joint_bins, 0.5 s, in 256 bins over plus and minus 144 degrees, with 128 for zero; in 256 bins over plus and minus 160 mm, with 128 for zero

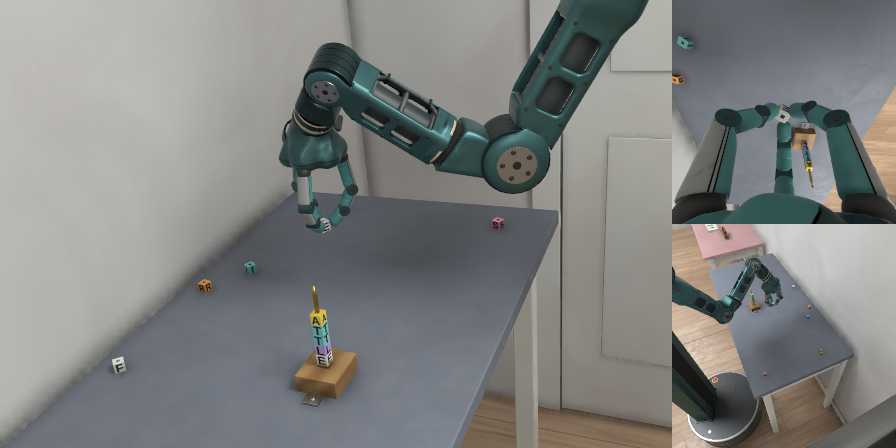R joints -40 23 106 -30 -98 -143, 450 240 155, 1 0 -100, -99 16 -1, 16, tips 0 -16 152, 13 8 152, -14 8 152. Torso joints 717. Camera -310 957 644, 64 -63 -43, -73 -67 -12

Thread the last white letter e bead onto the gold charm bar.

113 131 130 130 124 122 1 128 128 128 128 128 128 128 128 128 128
